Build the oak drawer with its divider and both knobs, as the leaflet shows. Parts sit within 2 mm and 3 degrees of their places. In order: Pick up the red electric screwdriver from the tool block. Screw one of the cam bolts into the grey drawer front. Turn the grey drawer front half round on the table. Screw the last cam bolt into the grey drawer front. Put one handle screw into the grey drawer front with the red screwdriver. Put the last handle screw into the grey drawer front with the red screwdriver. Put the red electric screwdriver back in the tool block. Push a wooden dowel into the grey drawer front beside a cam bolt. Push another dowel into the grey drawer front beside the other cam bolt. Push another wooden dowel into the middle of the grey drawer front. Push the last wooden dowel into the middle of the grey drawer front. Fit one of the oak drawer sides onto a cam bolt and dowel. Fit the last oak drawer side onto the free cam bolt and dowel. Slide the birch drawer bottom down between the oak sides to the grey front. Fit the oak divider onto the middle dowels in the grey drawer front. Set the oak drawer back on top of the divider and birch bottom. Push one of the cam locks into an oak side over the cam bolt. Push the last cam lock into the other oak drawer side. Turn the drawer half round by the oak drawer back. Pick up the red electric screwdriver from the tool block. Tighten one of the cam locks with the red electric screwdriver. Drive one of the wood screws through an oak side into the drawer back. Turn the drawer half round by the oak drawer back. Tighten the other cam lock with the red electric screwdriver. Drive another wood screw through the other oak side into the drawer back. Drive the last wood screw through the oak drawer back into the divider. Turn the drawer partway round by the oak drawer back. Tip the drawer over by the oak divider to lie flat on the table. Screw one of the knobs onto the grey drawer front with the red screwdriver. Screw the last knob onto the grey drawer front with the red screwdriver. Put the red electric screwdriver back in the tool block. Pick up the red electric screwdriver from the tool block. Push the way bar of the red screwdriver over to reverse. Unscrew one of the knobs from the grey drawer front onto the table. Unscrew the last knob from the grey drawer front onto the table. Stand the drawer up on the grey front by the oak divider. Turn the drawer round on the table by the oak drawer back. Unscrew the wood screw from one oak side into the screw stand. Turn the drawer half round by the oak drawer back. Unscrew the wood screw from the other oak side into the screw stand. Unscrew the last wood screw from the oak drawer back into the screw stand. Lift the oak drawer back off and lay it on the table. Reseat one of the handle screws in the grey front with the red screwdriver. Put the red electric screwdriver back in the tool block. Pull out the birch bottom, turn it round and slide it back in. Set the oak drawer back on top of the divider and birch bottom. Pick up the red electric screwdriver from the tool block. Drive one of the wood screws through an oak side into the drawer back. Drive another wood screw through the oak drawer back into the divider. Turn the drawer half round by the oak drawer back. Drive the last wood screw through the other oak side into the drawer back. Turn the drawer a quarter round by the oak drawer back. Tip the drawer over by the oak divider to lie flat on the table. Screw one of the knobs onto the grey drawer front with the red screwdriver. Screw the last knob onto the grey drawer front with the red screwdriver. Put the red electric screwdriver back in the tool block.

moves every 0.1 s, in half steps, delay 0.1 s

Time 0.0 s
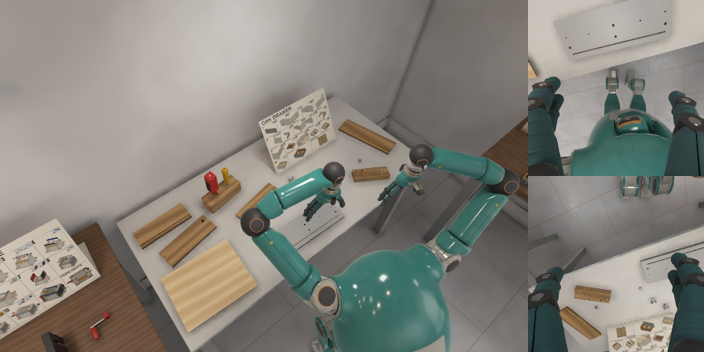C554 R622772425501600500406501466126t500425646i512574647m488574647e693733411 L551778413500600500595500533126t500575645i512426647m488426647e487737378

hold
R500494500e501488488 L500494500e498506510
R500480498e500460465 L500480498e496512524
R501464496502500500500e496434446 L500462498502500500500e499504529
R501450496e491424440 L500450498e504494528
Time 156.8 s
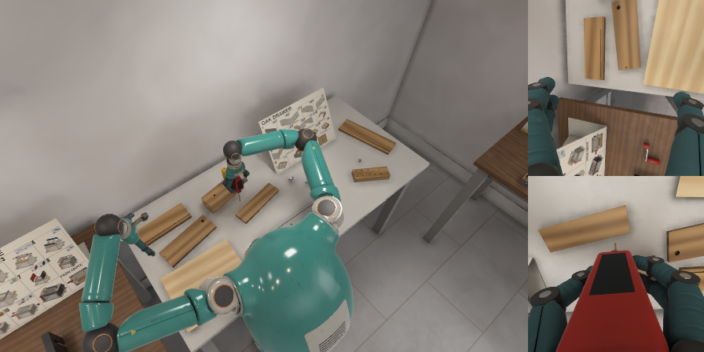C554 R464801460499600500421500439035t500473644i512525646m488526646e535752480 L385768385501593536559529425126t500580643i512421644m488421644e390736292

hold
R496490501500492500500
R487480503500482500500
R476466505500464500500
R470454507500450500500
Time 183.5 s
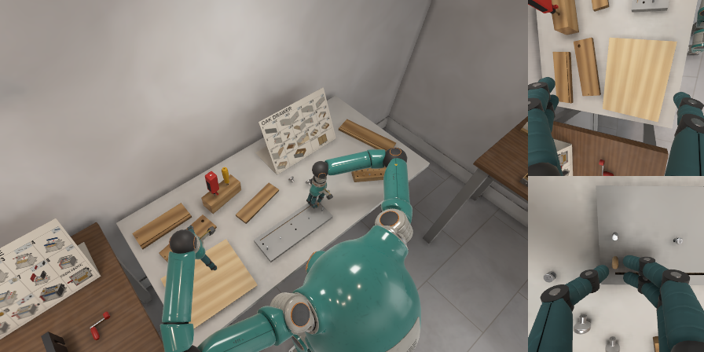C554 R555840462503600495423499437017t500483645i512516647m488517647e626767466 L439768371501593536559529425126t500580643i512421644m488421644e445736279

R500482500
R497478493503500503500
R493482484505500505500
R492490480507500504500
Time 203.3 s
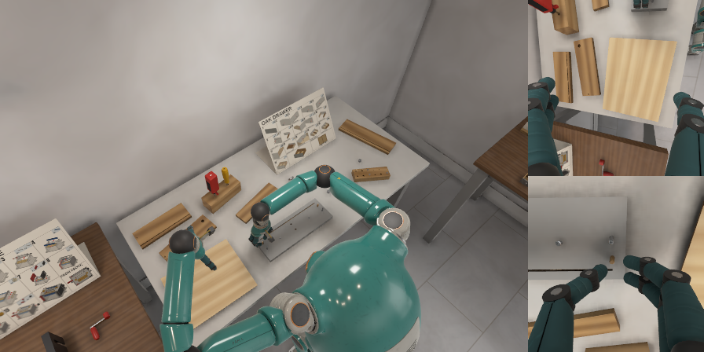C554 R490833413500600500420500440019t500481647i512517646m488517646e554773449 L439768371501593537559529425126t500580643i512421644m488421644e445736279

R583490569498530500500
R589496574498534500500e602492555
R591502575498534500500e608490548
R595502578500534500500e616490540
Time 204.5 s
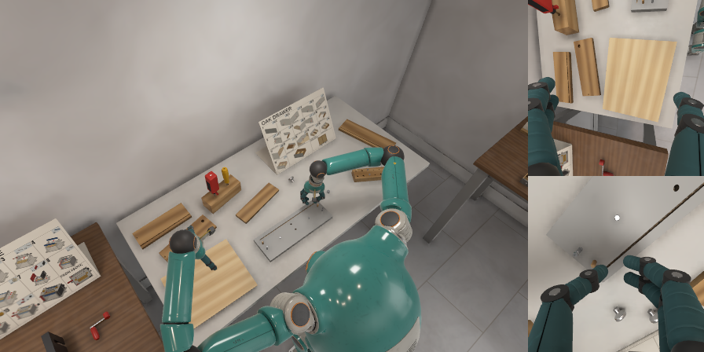C554 R549831460496600499401496510018t500482646i512517646m488517646e622765466 L439768371501593537559529425126t500580643i512421644m488421644e445736279

R591502575500534500500e579464469
R595502578500536500500
R595500578500534500500
R593502575500534500500
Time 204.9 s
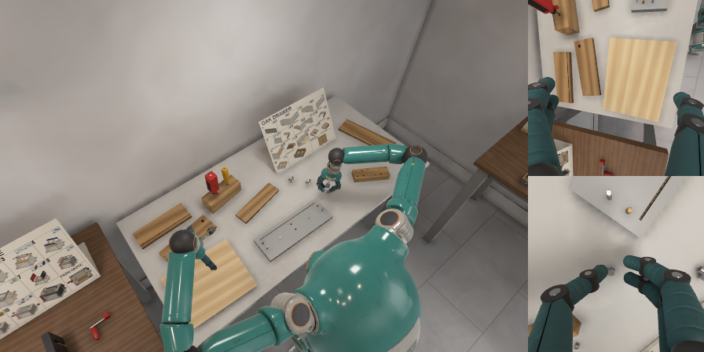C554 R570831477495600500406496535018t500482646i512517646m488517646e641757460 L439768371501593537559529425126t500580643i512421644m488421644e445736279

R593500577500534500500
R591500575500534500500
R593502575500534502500
R593502575500534502500
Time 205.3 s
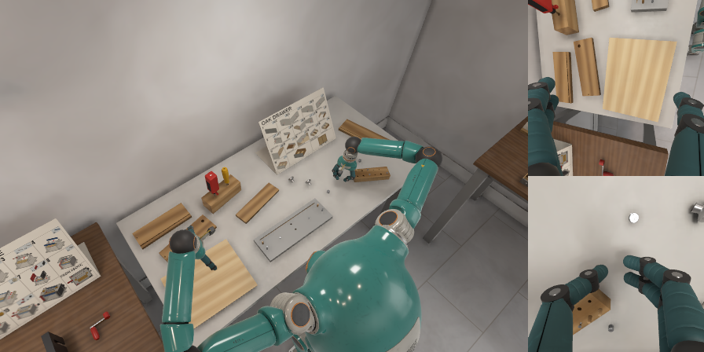C554 R590831493495600501418495557018t500482646i512517646m488517646e651753453 L439768371501593536559529425126t500580643i512421644m488421644e445736279

R588502572500532500500
R579500566500530500500
R560500549500522500500
R538500530500514500500
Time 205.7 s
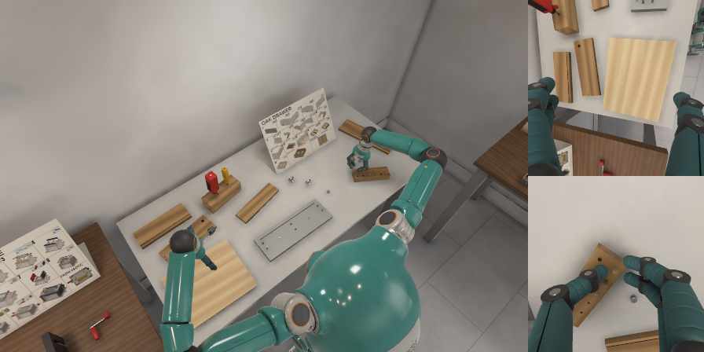C554 R608831508494600501434495575018t500482646i512517646m488517646e654751451 L439768371501593536559529425126t500580643i512421644m488421644e445736279

R517500514
hold
hold
hold
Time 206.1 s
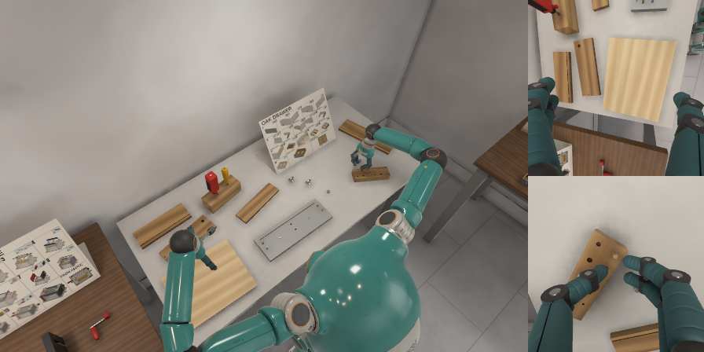C554 R611831511494600502437495577018t500482646i512517646m488517646e654752451 L439768371501593536559529425126t500580643i512421644m488421644e445736279

R500502500
hold
R500508500
R500516500
R500528500
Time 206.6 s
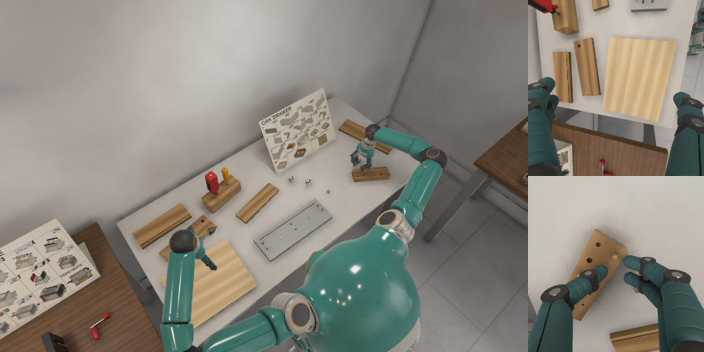C554 R611832511494600502437495577018t500482646i512517646m488517646e654752451 L439768371501593536559529425126t500580643i512421644m488421644e445736279

R500534500
R502530499e492506506
R500522500 Le500502500
R500514500500500500500
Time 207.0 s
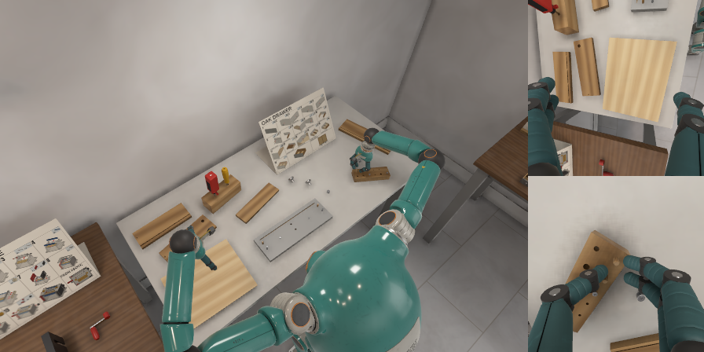C554 R611837511494600502437495577018t500482646i512517646m488517646e653754452 L439768371501593536559529425126t500580643i512421644m488421644e445735279

R500514498
hold
hold
hold
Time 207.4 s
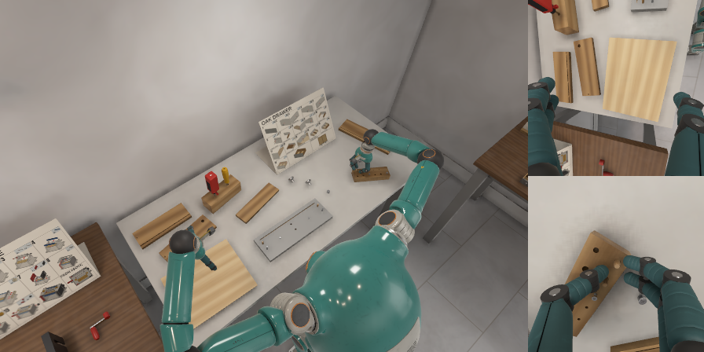C554 R611839511494600501437495577017t500482645i512517646m488517646e653755452 L439768371501593537559529425126t500580643i512421644m488421644e445736279

hold
R498504500
R498502500
R498500500
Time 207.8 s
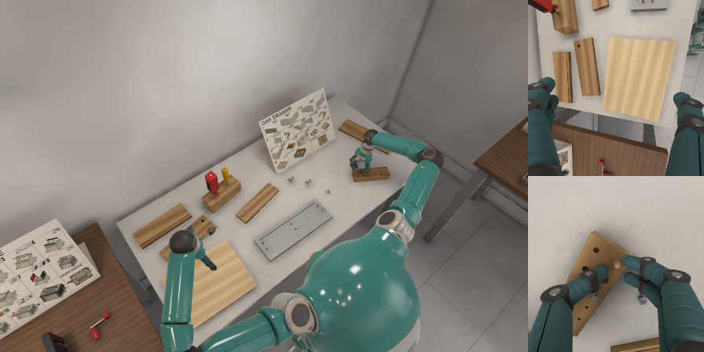C554 R611839511494600501437495577017t500483645i512517646m488517646e653755452 L439768371501593536559529425126t500580643i512421644m488421644e445736279

hold
Rt500498501
R500500500
hold
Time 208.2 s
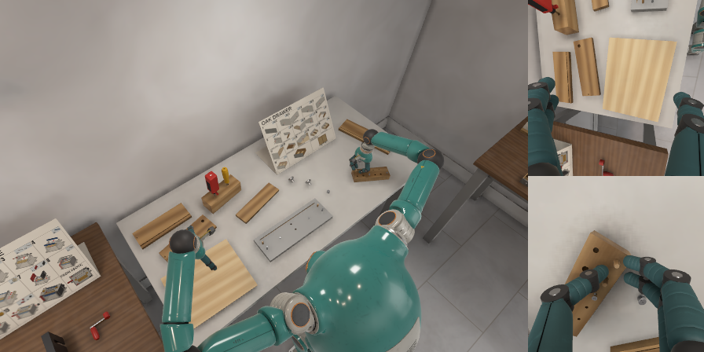C554 R611839511494600501437495577018t500482645i512517646m488517646e653755452 L439768371501593536559529425126t500580643i512421644m488421644e445736279

Rt500504500i500496500m500497500
Rt500505500m500496500
Rt500506500i500495500m500496500
Rt500506500i500495500m500496500
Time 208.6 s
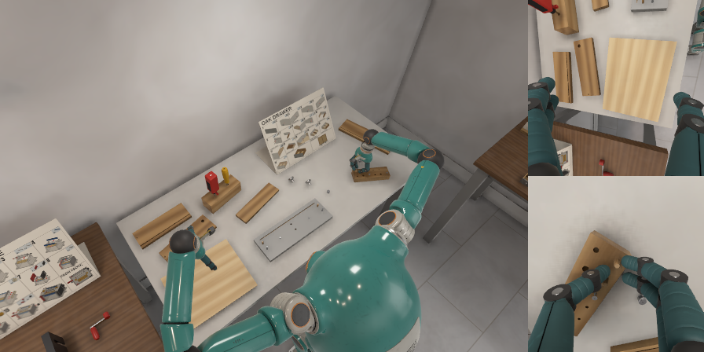C554 R611839511494600501437495577012t500485646i512514646m488514646e653755452 L439768371501593536559529425126t500580643i512421644m488421644e445736279

Rt500505500i500495500m500496500
Rt500506500i500495500m500496500
Rt500506500i500495500m500496500
Rt500500499i500500499m500496501
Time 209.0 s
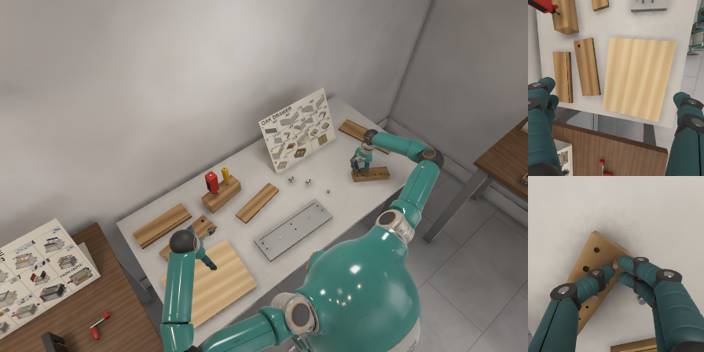C554 R611839511494600501437495577003t500490646i512510647m488511646e653755452 L439768371501593536559529425126t500580643i512421644m488421644e445736279

Rt500499499i500500499m500496500
Rt500503499i500497499m500500499
Rt500507498i500495499m500498498
Rt500509497i500494498
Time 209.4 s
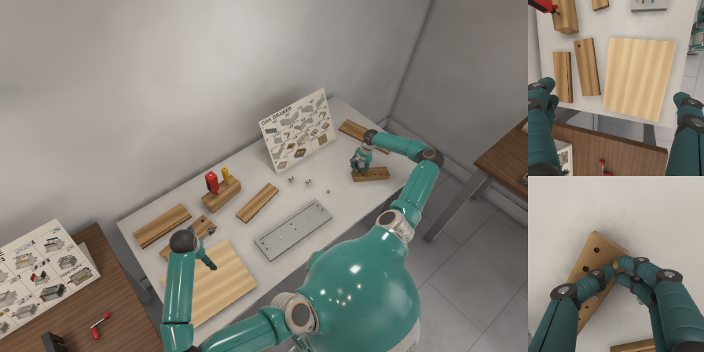C554 R611839511494600501437495577001t500491646i512510647m488507646e653755452 L439768371501593536559529425126t500580643i512421644m488421644e445736279

Rt500507498i500493498
Rt500505498i500492497
Ri500493498m500499500
hold
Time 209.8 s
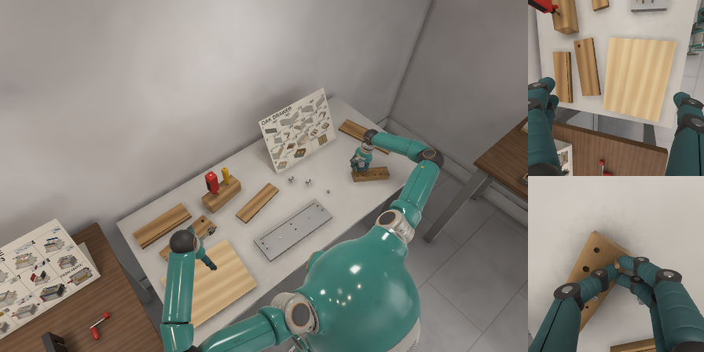C554 R611839511494600501437495577000t500494645i512511647m488506645e653755452 L439768371501593536559529425126t500580643i512421644m488421644e445736279

hold
Rt500502499i500496499
Rt500500501i500500499m500501500
Rt500498500i500501500m500502500
Rt500497500i500503500m500504500
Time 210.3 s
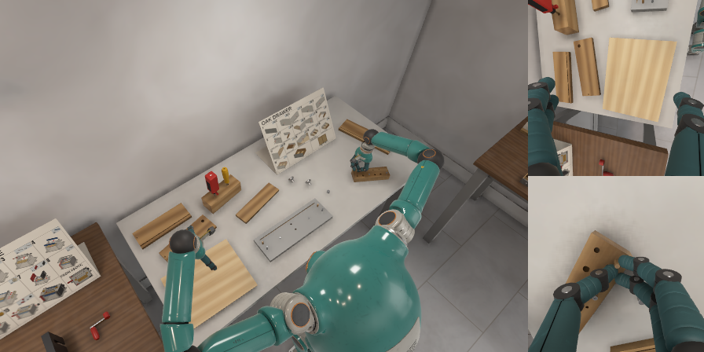C554 R611839511494600501437495577000t500494645i512511648m488506645e653755452 L439768371501593536559529425126t500580643i512421644m488421644e445736279

Rt500496499i500504500m500505500
Rt500492499i500506499m500507500
Rt500493500i500502499m500505501
Rm500504501
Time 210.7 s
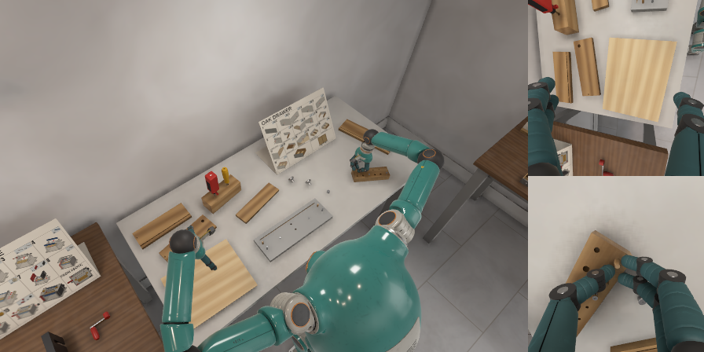C554 R611839511494600501437495577007t500489645i512515648m488511645e653755452 L439768371501593536559529425126t500580643i512421644m488421644e445736279

hold
Ri500499500
hold
hold
Rt500499500
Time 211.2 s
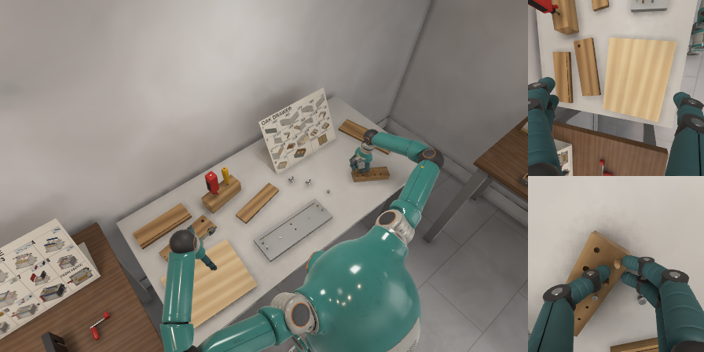C554 R611839511494600501437495577013t500484645i512516647m488514646e653755452 L439768371501593536559529425126t500580643i512421644m488421644e445736279

R499500498
hold
hold
hold
Rt500505500i500494499m500496500
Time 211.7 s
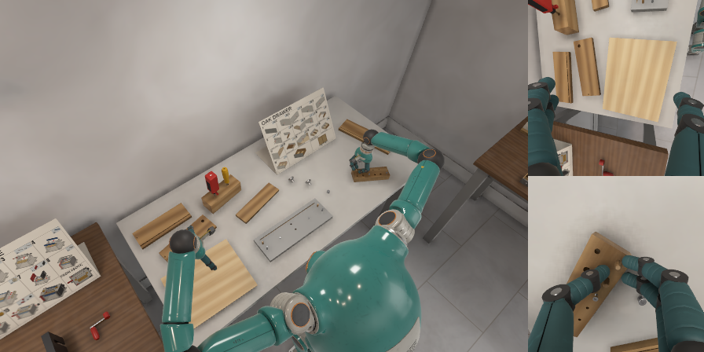C554 R611839510494600501437495577014t500484645i512515647m488514646e653754452 L439768371501593536559529425126t500580643i512421644m488421644e445736279

hold
Ri500495500m500496500
Rt500505500i500496500m500496500
Rt500505500i500496500m500496500
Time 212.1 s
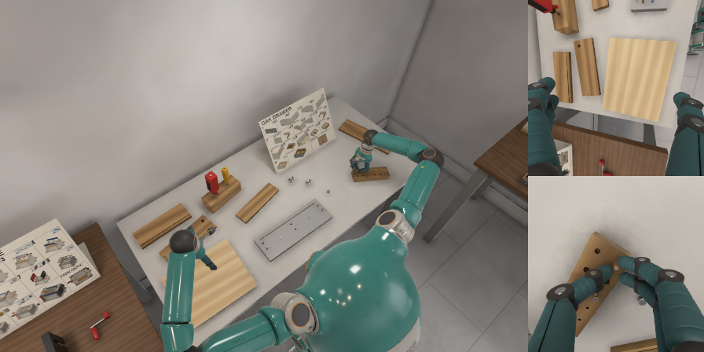C554 R611839511494600501437495577005t500488645i512511646m488511646e653754452 L439768371501593536559529425126t500580643i512421644m488421644e445736279

Ri500499500m500496500
Rt500499500i500501500m500496500
Rt500502499i500497499m500499500
Rt500505498i500494498m500498499
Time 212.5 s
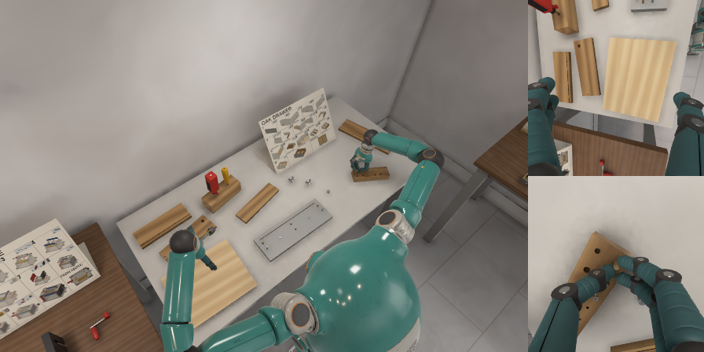C554 R611839511494600501437495577000t500491646i512510647m488507646e653754452 L439768371501593536559529425126t500580643i512421644m488421644e445736279

Rt500506498
Rt500506498i500494498
Rm500499499
Rt500504498
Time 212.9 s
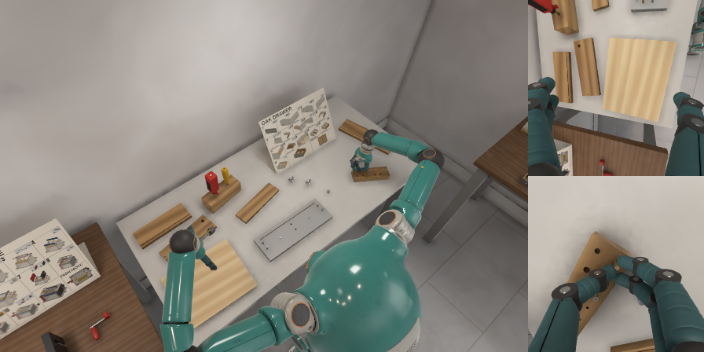C554 R611839511494600501437495577000t500493645i512510647m488505646e653754452 L439768371501593536559529425126t500580643i512421644m488421644e445736279

Ri500493497
hold
R500494500
R500484500
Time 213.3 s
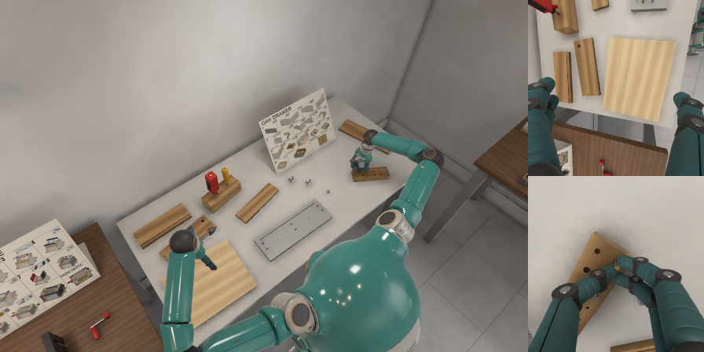C554 R611839511494600501437495577000t500493645i512510647m488504645e653754452 L439768371501593536559529425126t500580643i512421644m488421644e445736279

R500468500
R499452498
R488448489500496500500
R471458473500486500500
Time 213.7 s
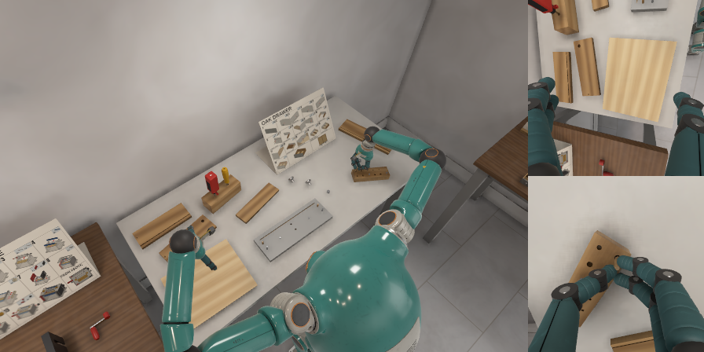C554 R611833510494600502437495577000t500492645i512509647m488504645e654752451 L439768371501593536559529425126t500580643i512421644m488421644e445736279

R449476453498474500500
R429492434498466500500
R416502421500460500500
R413504416500458500500
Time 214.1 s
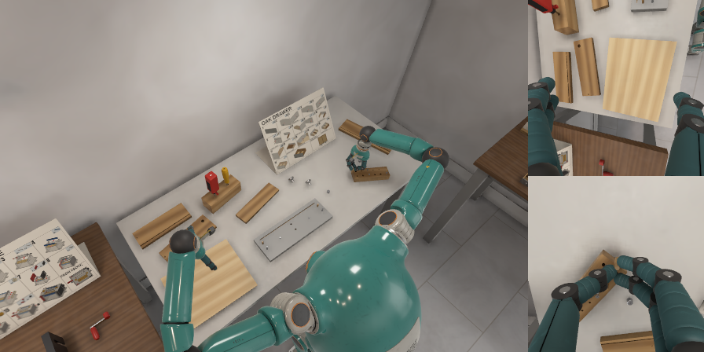C554 R601827501494600500425495566000t500492645i512509647m488504645e655749450 L439768371501593536559529425126t500580643i512421644m488421644e445736279

R412504418500458502500e477508517
R412506418498458501500
R410504417500458500500
R409506413500456500500
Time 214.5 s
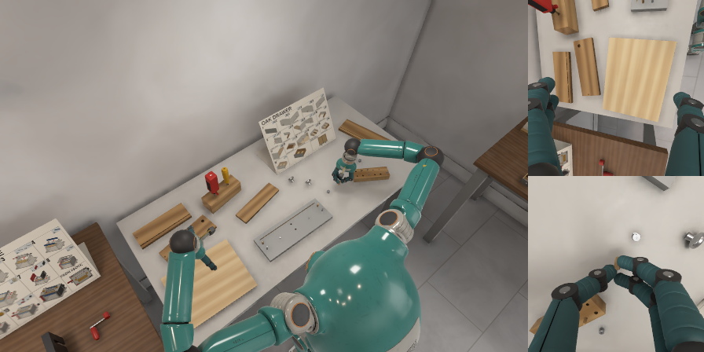C554 R582828483494600498408495539000t500492645i512509647m488504645e651751453 L439768371501593536559529425126t500580643i512421644m488421644e445736279

R411504415498456501500
R411506415498456501500
R410504417500458500500e421532537
R410506417500458500500e410530534
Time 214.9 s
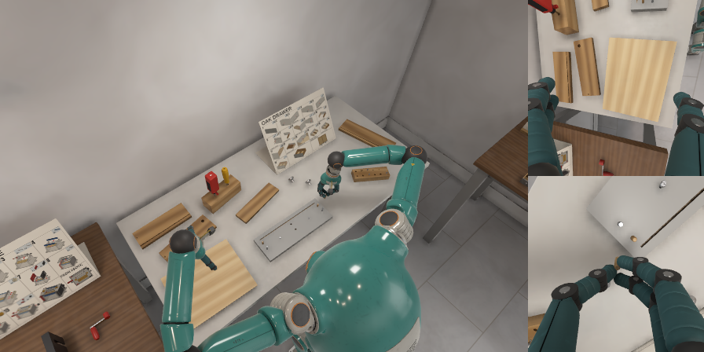C554 R563829465495600496400495507000t500492645i512509647m488504645e639759461 L439768371501593536559529425126t500580643i512421644m488421644e445736279

R412506418500458502500
R413504416500458502500
R414506418500458500500
R417504423500460500500
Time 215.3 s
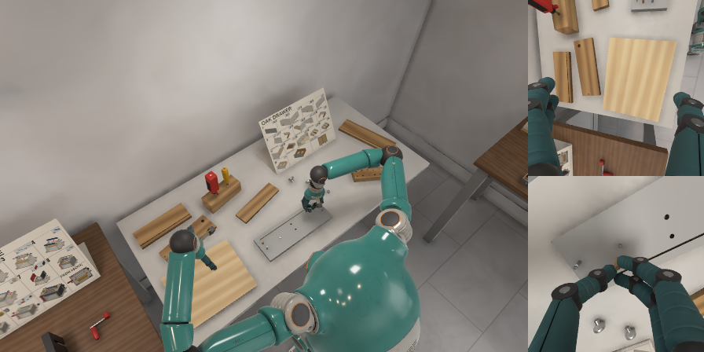C554 R544830446496600495403495476000t500492645i512509647m488504645e618766467 L439768371501593536559529425126t500580643i512421644m488421644e445736279

R431504435500468500500
R453504454500478500500
R477502476500488500500
R492500492
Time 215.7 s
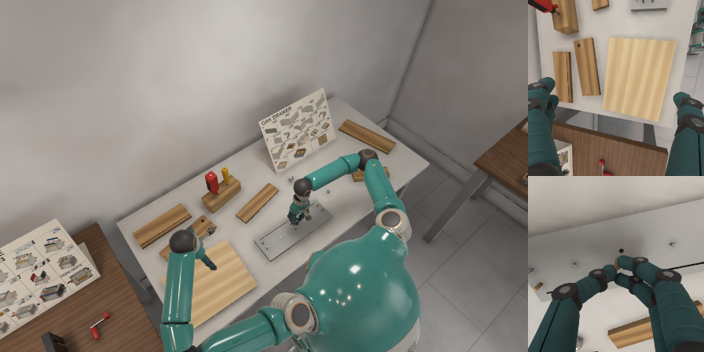C554 R529831433498600495412496453000t500492645i512509647m488504645e598771467 L439768371501593536559529425126t500580643i512421644m488421644e445736279

hold
hold
hold
R500514498502500499500
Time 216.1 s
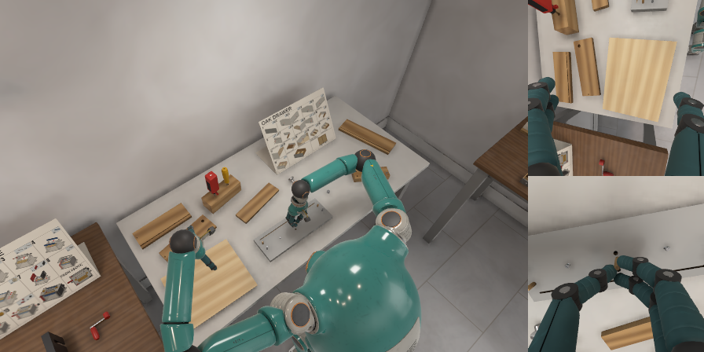C554 R528831432498600495413496451000t500492645i512509647m488504645e596771467 L439768371501593536559529425126t500580643i512421644m488421644e445736279

R500526498507500496500
R501530496509500496500e479506495
R499524496509500496500
R500514498
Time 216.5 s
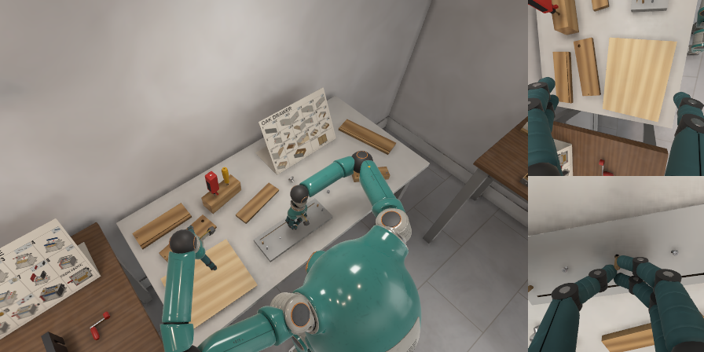C554 R528836431501600500413500451000t500492645i512509647m488504645e593773467 L439768371501593536559529425126t500580643i512421644m488421644e445736279

hold
hold
hold
R498502501
R498504501
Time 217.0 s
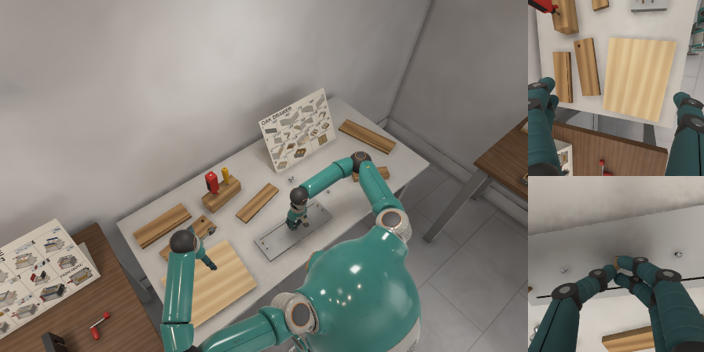C554 R528838431501600501413502451000t500492645i512509647m488504645e592773466 L439768371501593536559529425126t500580643i512421644m488421644e445736279

hold
hold
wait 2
R500502502
R500504502
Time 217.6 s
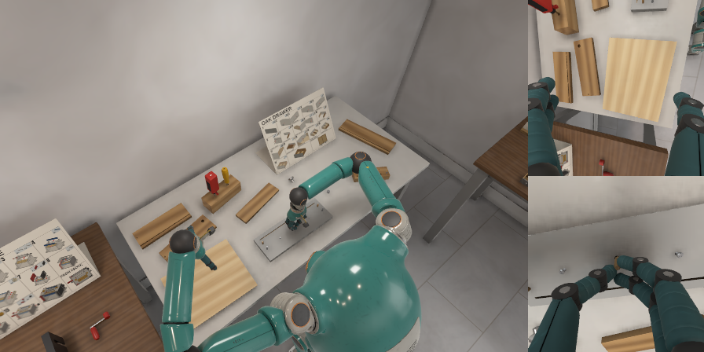C554 R528838431501600501413502451000t500492645i512509647m488504645e592774466 L439768371501593536559529425126t500580643i512421644m488421644e445736279

R500506502
R498504501
R498504501
R500504502
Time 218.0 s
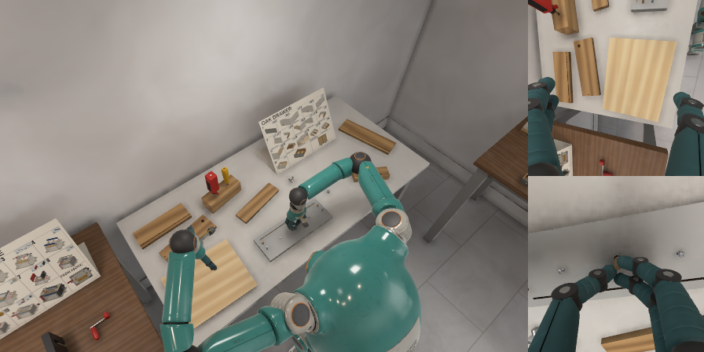C554 R528839432501600501413502451000t500492645i512509647m488504645e592774466 L439768371501593536559529425126t500580643i512421644m488421644e445736279

R500506502
R500506502
R500500500
hold
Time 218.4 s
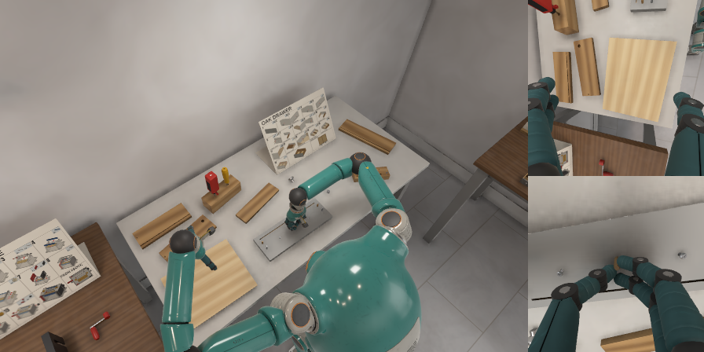C554 R527840432501600501413502451000t500492645i512509647m488504645e592775466 L439768371501593536559529425126t500580643i512421644m488421644e445736279

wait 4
Rt500503499
Rt500501500i500497499
Rt500499500i500501500
Rt500498500i500502500m500502500
Rt500497500i500503500m500504500
Rt500496500i500504500m500505501
Rt500493500i500506500m500508501
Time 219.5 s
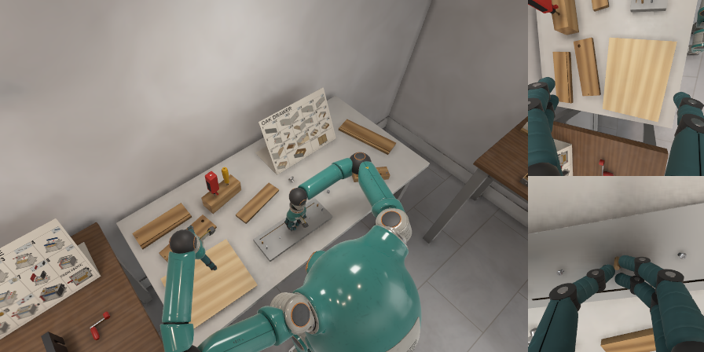C554 R527840432501600501413502451003t500490645i512512647m488507645e592775466 L439768371501593536559529425126t500580643i512421644m488421644e445736279

Ri500504500m500508501
hold
Rt500498500m500504501
hold
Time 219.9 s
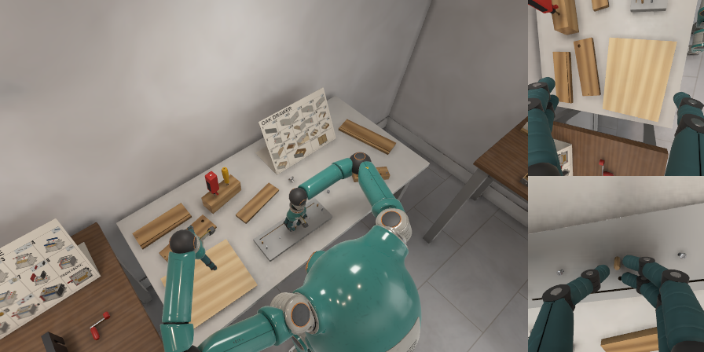C554 R527840432501600501413502451015t500483645i512516647m488515646e592775466 L439768371501593536559529425126t500580643i512421644m488421644e445736279

hold
R500490500m500501500
R500482500
R494480492
R489484485
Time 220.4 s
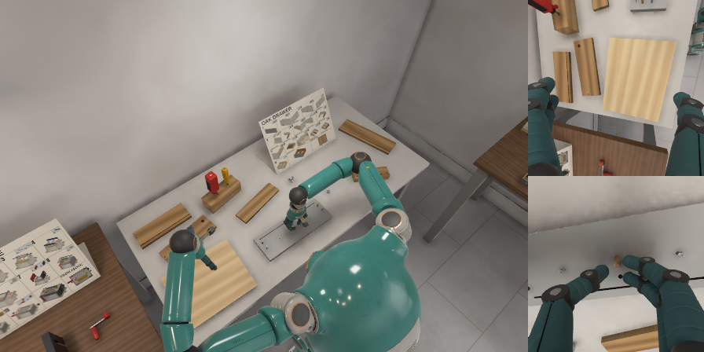C554 R528838432501600501413502451016t500483645i512516647m488516646e592774466 L439768371501593536559529425126t500580643i512421644m488421644e445736279

R486492482500498502500
R487498485
R492502490
hold
